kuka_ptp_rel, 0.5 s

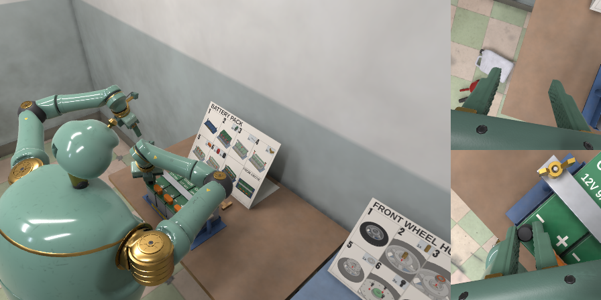R joints 98 2 -87 103 -142 100 26, 436 115 902, 24 24 -94, 70 -71 0, 18. L joints 120 60 -96 107 -128 101 5, 563 317 989, 34 5 -94, -17 -98 -12, 60. Torso joints 228. Base. Camera -185 -624 1800, 66 42 -62, 55 -84 2

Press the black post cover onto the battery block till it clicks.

R: PTP_REL {A1 -0.86, A2 -0.02, A3 -0.71, A4 -0.23, A5 -0.82, A6 -0.89, A7 0.38}
R: GRIP(0.1)
L: PTP_REL {A1 -0.04, A2 -0.05, A3 0.00, A4 -0.19, A5 0.05, A6 -0.06, A7 -0.11}
